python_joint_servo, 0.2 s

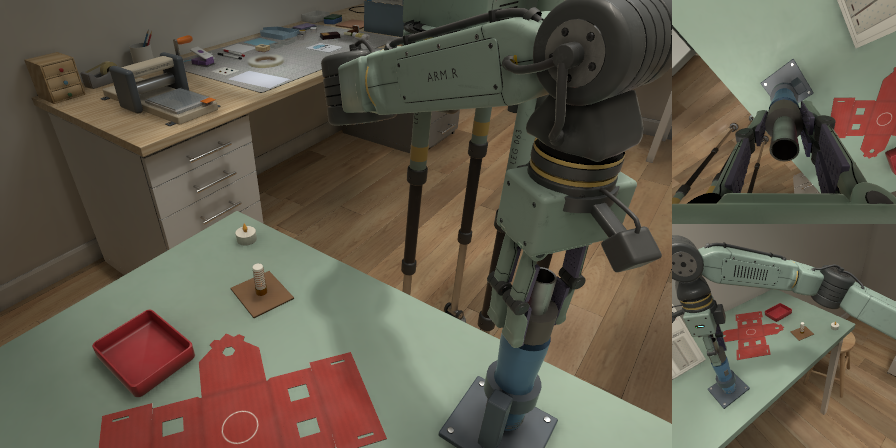R joints -19 104 -74 63 96 -110 -163, 606 478 180, 0 0 -100, 93 -37 0, 41. Torso joints 601. Base. Camera 951 633 516, -49 -66 -57, -79 61 -3
arm.servo_j([-0.335, 1.822, -1.297, 1.093, 1.680, -1.926, -2.850])
arm.gripper.move(0.041)
torso.move(0.601)
base.move(0.000, 0.000, 0.000)

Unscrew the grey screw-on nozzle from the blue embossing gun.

arm.servo_j([-0.338, 1.826, -1.295, 1.086, 1.680, -1.930, -2.852])
arm.gripper.move(0.032)
